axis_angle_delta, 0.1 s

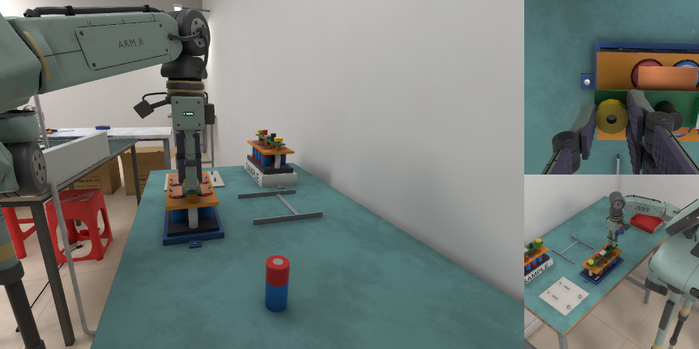R 564 -97 130, 0 0 -100, -2 100 0, 25. Camera 550 -599 284, 29 91 -29, 96 -29 2

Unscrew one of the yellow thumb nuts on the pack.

position: 0.0 0.0 0.0; rotation: 0.00 0.00 1.00 30.5; gripper: 2.0
